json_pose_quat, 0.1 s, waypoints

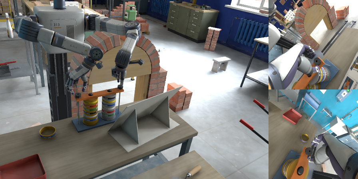R 539 -60 240, 0 0 -100, -4 -100 0, 44, tips 15 17 124, 24 76 125, 6 76 125, -10 40 66, -22 39 59. L 540 200 239, 0 0 -100, 94 -35 0, 44, tips 15 -17 124, 24 -76 125, 6 -76 125, -10 -40 66, -22 -39 60. Base. Camera 1554 -395 856, -72 50 -49, 52 85 10
{"right": {"position": [0.539, -0.060, 0.240], "rotation": [0.001, 1.000, -0.018, 0.002], "gripper": 0.044, "thumb": [0.015, 0.017, 0.124], "index": [0.024, 0.076, 0.125], "middle": [0.006, 0.076, 0.125], "ring": [-0.010, 0.040, 0.066], "little": [-0.022, 0.039, 0.059]}, "left": {"position": [0.540, 0.200, 0.239], "rotation": [0.002, 0.821, 0.571, 0.001], "gripper": 0.044, "thumb": [0.015, -0.017, 0.124], "index": [0.024, -0.076, 0.125], "middle": [0.006, -0.076, 0.125], "ring": [-0.010, -0.040, 0.066], "little": [-0.022, -0.039, 0.060]}, "base": [0.000, 0.000, 0.000]}

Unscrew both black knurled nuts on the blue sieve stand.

{"right": {"position": [0.539, -0.060, 0.234], "rotation": [0.001, 1.000, -0.011, 0.001], "gripper": 0.041, "thumb": [0.015, 0.020, 0.124], "middle": [0.006, 0.075, 0.125], "ring": [-0.010, 0.040, 0.065], "little": [-0.021, 0.039, 0.059]}, "left": {"position": [0.540, 0.200, 0.233], "rotation": [0.002, 0.818, 0.576, 0.003], "gripper": 0.041, "thumb": [0.015, -0.020, 0.124], "middle": [0.006, -0.075, 0.125], "ring": [-0.010, -0.040, 0.067], "little": [-0.021, -0.039, 0.059]}, "base": [0.000, 0.000, -0.001]}
